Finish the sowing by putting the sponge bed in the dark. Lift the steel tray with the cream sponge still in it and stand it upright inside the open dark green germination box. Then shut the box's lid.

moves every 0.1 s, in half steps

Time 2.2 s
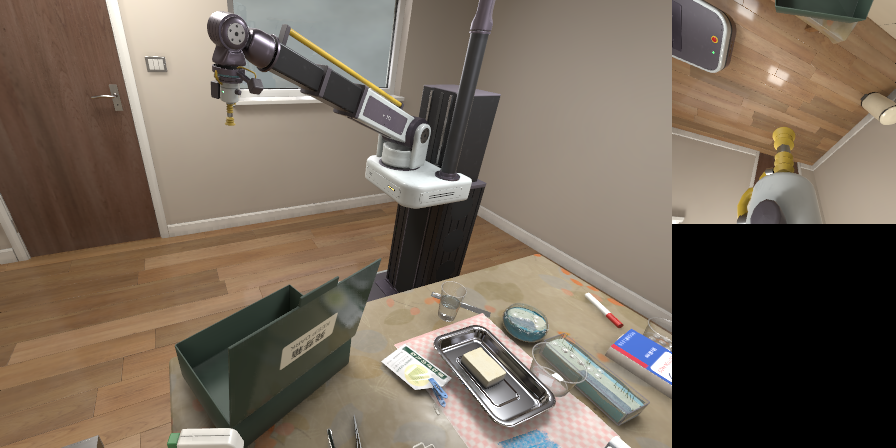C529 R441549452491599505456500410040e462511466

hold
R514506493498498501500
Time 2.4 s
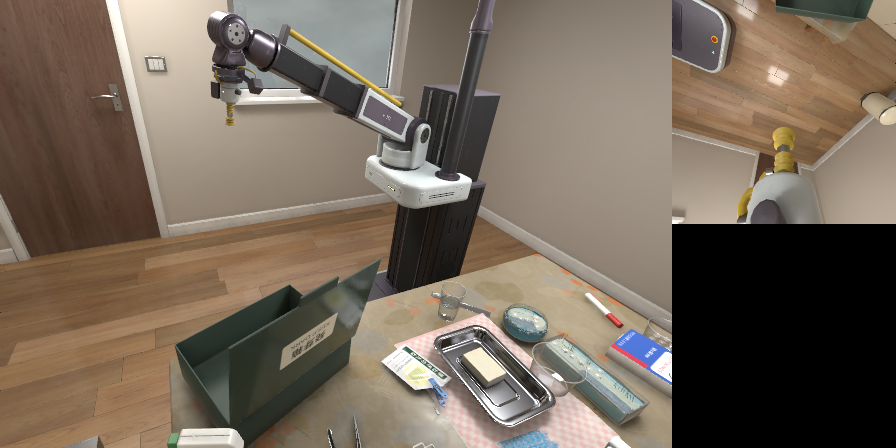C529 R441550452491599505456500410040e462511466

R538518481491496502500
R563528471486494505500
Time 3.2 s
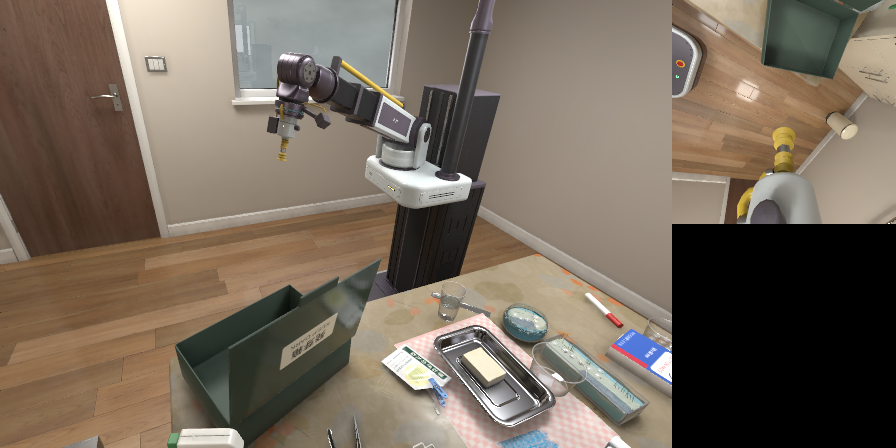C529 R475566436483596478469473409040e494527466

R589542459484492504500
R590544457487490503500
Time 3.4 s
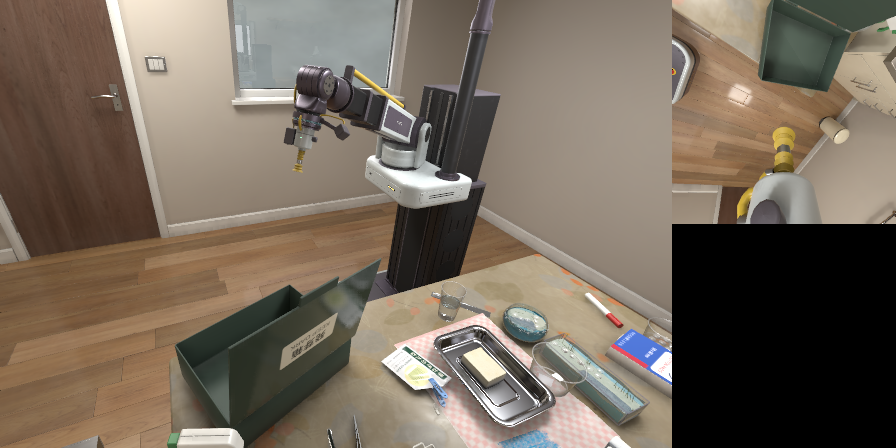C529 R482569432482595473471469409040e504532465

R588548456489490501500
R587550458492490500500
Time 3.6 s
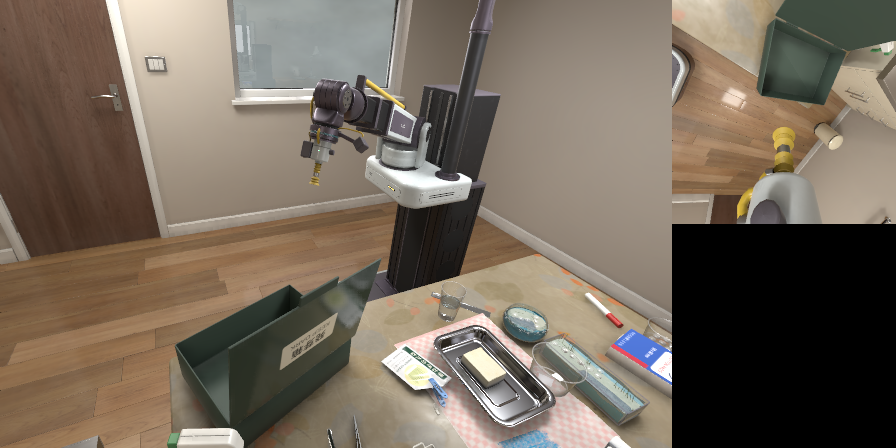C529 R494576426483593468476465410040e512537463

R587548460492492498500
R587550460495492497500
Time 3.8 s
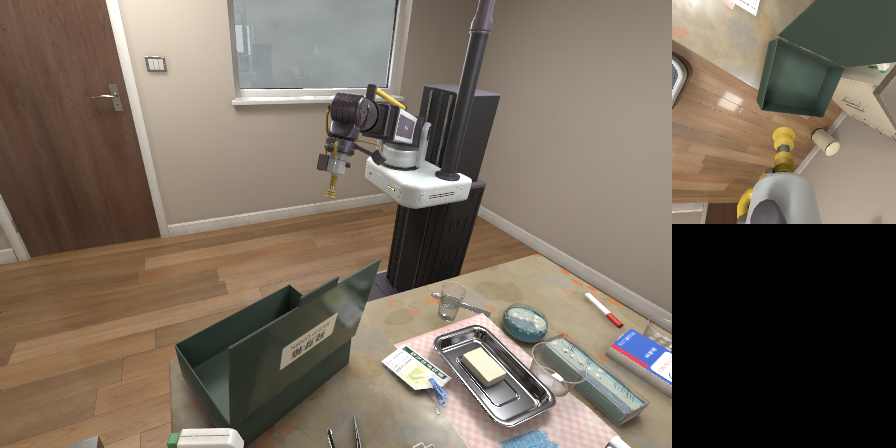C529 R504581421484593465479463410040e519542461

R585552460497490497500
R583550459499490498500
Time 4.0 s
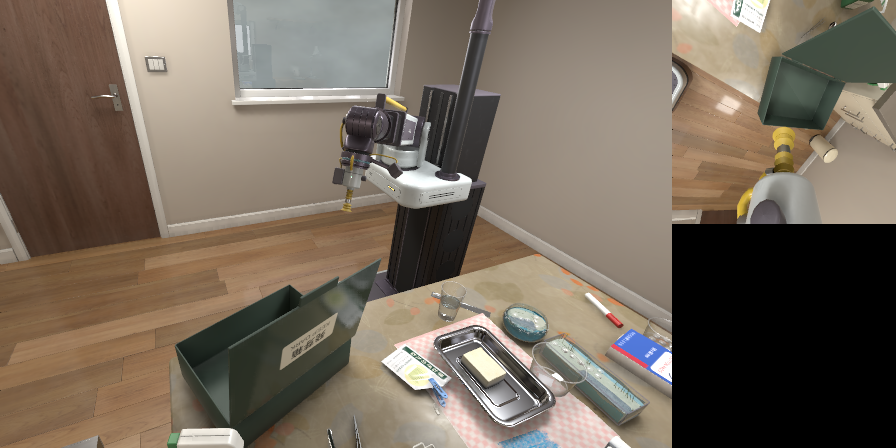C529 R513587417486592464482462409040e526547458

R585552460499490498500
R585552460499492496500
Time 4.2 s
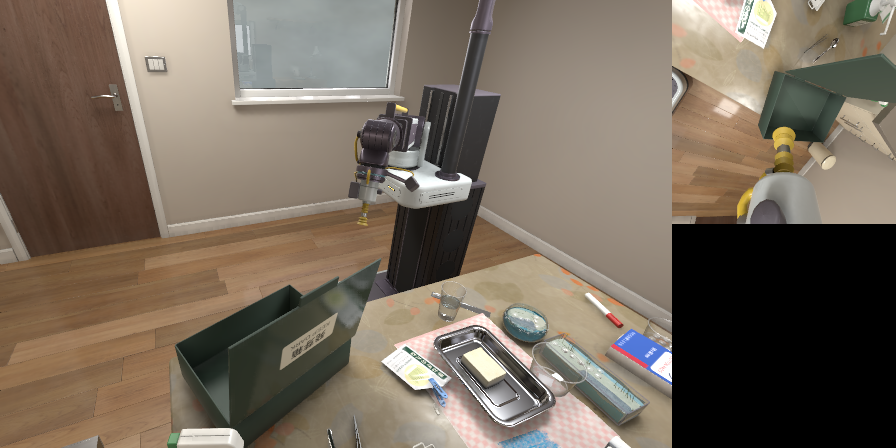C529 R523593412488592463484462409040e533551454

R587552460499492496500
R585552460499490496500
